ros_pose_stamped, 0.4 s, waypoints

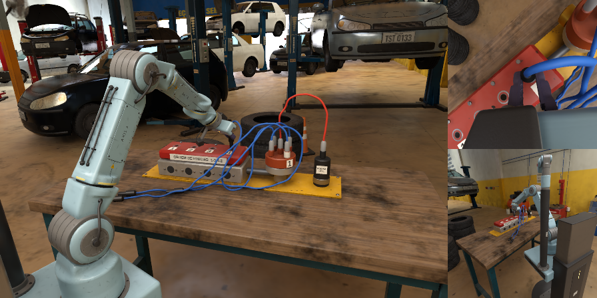R 691 57 178, 69 -12 -71, -18 -98 0, 19. Base. Camera -201 -666 529, 72 61 -33, 63 -78 -5
pose: {position: {x: 0.6907, y: 0.0575, z: 0.1781}, orientation: {x: 0.921, y: -0.083, z: 0.378, w: 0.033}}
gripper: {position: 0.0190}
base: {forward: 0.0000, left: 0.0000, turn_left: 0.000}

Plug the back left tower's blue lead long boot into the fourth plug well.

pose: {position: {x: 0.6904, y: 0.0586, z: 0.1712}, orientation: {x: 0.920, y: -0.081, z: 0.382, w: 0.038}}
gripper: {position: 0.0004}
